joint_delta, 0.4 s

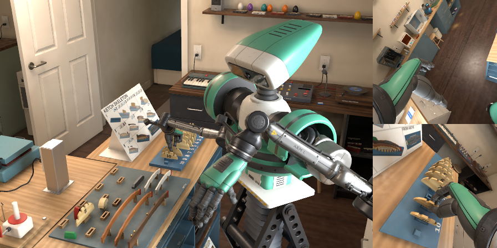R joints -25 23 59 89 -4 -89 81, 32 -711 68, -1 2 -100, -71 -70 0, 1, tips 15 37 125, 24 54 125, 6 54 125, -10 43 56, -22 42 51. L joints 50 88 -15 128 83 -94 46, 370 336 486, -1 0 -100, -99 -16 1, 96, tips 15 12 123, 21 -106 124, 4 -106 125, -12 -107 122, -28 -104 102. Torso joints 443. Base. Camera 772 1052 1074, -38 -82 -42, -91 42 -1

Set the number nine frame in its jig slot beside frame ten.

R500500501503500498499502t500499500i500501500m500501500r500500500l500500500 L500501500500501501500500 B500500500
